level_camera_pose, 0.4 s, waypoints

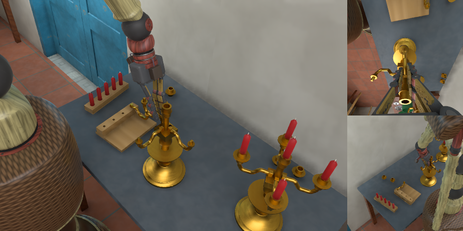R -17 699 732, 23 94 -25, 73 1 69, 11. Base. Camera 1700, 3 70 72, 100 -4 0
R496675433523594475573501569011 B500500500

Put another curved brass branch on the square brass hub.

R496675433523594475573501569000
